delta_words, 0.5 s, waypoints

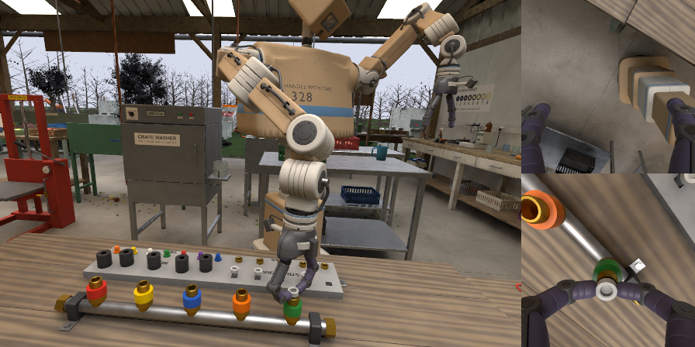R 76 345 441, -1 100 0, 76 1 65, 16, tips 0 -18 130, 0 14 130. L 603 15 904, 0 100 0, -90 0 -44, 126, tips 0 75 146, 0 -74 147. Base. Camera 1275, 1 23 97, 100 -4 0

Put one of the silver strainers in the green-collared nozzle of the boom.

R down 4 tipaway 0 open 8t500495500i500505500 L right 0 B500500500
